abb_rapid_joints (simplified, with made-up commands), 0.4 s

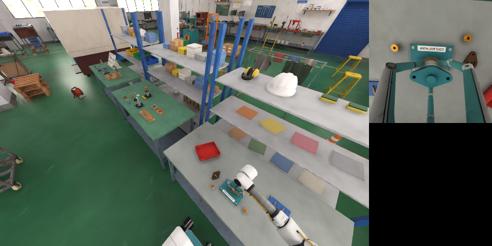R joints 73 24 -85 105 74 -92 20, 532 2 949, 0 0 -100, 50 86 0, 52, tips 0 -24 197, 22 14 198, -41 24 199. Torso joints 458. Base. Camera 39 52 1986, 49 50 -71, 71 -71 0
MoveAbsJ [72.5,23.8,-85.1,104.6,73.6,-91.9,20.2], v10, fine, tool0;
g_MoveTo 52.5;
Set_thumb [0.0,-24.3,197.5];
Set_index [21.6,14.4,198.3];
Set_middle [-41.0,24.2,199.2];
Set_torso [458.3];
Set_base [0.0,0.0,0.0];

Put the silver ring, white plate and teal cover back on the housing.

MoveAbsJ [71.7,23.8,-85.7,104.4,72.5,-91.1,20.1], v30, fine, tool0;
g_MoveTo 36.9;
Set_thumb [-2.0,-11.4,193.5];
Set_index [-8.5,11.0,188.9];
Set_middle [6.0,0.0,183.2];
